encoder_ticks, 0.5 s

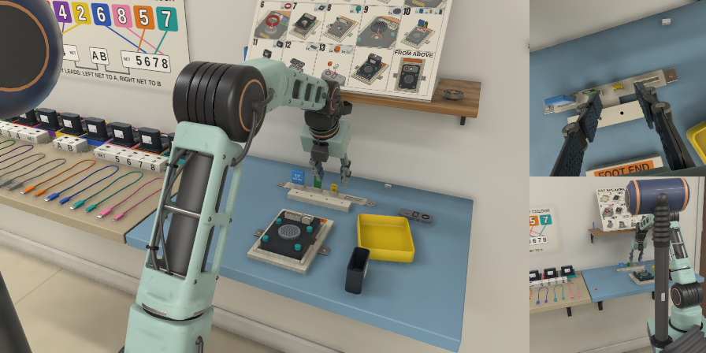R joints -15 25 -3 85 3 40 -3, 675 148 75, 48 12 -87, 24 -97 -1, 51. Torso joints 143. Base. Camera -148 -317 578, 68 56 -48, 63 -77 -1
1880,2334,2014,3020,2086,2503,2012,51,143,0,0,2048

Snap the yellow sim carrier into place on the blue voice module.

1883,2340,2017,3024,2090,2476,2009,51,143,0,0,2048
